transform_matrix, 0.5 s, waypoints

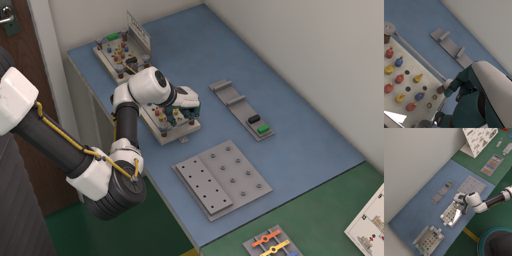R 371 -479 64, 0 0 -100, 72 -69 0, 16, tips 15 23 124, 15 66 124, 6 44 74, -10 40 66, -21 39 59. Base. Camera -648 -618 1145, 67 7 -74, 10 -99 -1
matrix: 0.694 0.720 0.000 0.371 0.720 -0.694 0.000 -0.479 0.000 0.000 -1.000 0.064; gripper: 0.016; thumb: 0.015 0.023 0.124; index: 0.015 0.066 0.124; middle: 0.006 0.044 0.074; ring: -0.010 0.040 0.066; little: -0.021 0.039 0.059
base: 0.000 0.000 0.000

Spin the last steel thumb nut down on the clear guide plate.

matrix: 0.698 0.716 0.004 0.385 0.716 -0.698 -0.002 -0.477 0.001 0.004 -1.000 0.064; gripper: 0.021; thumb: 0.015 0.024 0.124; index: 0.015 0.075 0.126; middle: 0.006 0.044 0.073
base: 0.000 0.000 0.001
